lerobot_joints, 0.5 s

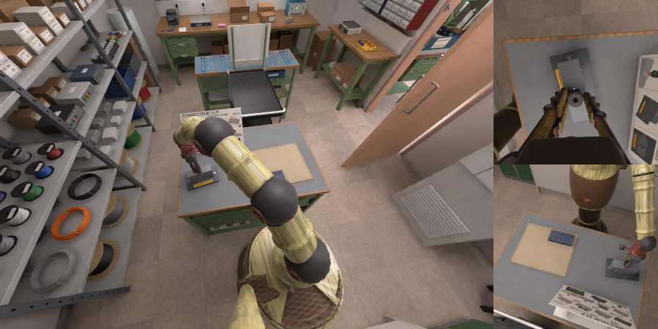R joints -31 44 24 67 0 45 -56, 634 365 145, -1 -1 -100, 100 -5 -1, 34. Torso joints 411. Base. Camera 48 183 1027, 52 -12 -85, -22 -98 1
{"j1.pos": -31.1, "j2.pos": 43.7, "j3.pos": 24.2, "j4.pos": 66.9, "j5.pos": -0.1, "j6.pos": 45.4, "j7.pos": -55.7, "grip.pos": 26, "t1.pos": 410.6, "forward.pos": 0.0, "left.pos": 0.0, "turn_left.pos": 0.0}

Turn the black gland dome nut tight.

{"j1.pos": -31.3, "j2.pos": 43.5, "j3.pos": 24.4, "j4.pos": 67.0, "j5.pos": -0.4, "j6.pos": 45.3, "j7.pos": 7.8, "grip.pos": 16, "t1.pos": 410.7, "forward.pos": -0.1, "left.pos": 0.0, "turn_left.pos": 0.0}
